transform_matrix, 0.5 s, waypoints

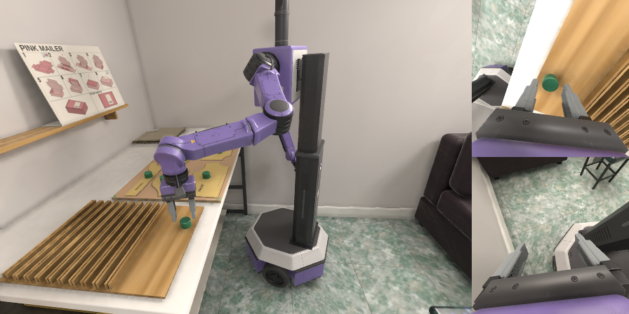R -79 -293 466, -65 14 -75, -1 98 19, 94. L 145 718 850, 0 0 -100, 82 57 0, 48. Base. Camera -274 1137 1286, 43 -81 -41, -89 -44 -7
right matrix: -0.762 -0.015 -0.647 -0.079 -0.136 0.981 0.138 -0.293 0.633 0.194 -0.749 0.466; gripper: 0.094
left matrix: -0.571 0.821 0.001 0.145 0.821 0.571 -0.001 0.718 -0.002 0.000 -1.000 0.850; gripper: 0.048
base: 0.000 0.000 0.000

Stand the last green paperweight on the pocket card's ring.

right matrix: -0.762 -0.015 -0.647 -0.078 -0.136 0.981 0.138 -0.293 0.633 0.193 -0.749 0.466
left matrix: -0.571 0.821 0.001 0.145 0.821 0.571 -0.001 0.718 -0.001 0.001 -1.000 0.825
